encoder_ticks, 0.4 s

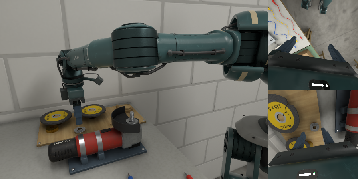R joints 93 41 99 82 86 79 106, 133 -707 58, 0 0 -100, 74 67 0, 55. L joints 128 20 -89 100 128 -97 82, 337 25 338, 0 0 -100, 1 100 0, 110. Torso joints 405. Base. Camera 598 -338 363, -89 -30 -34, -32 95 0
3112,2509,3178,2981,3022,2943,3252,55,3504,2277,1040,3185,3502,941,2982,110,405,0,0,2048

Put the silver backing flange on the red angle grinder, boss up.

3099,2505,3202,2982,3030,2926,3255,55,3504,2277,1040,3185,3502,941,2982,110,405,0,0,2048
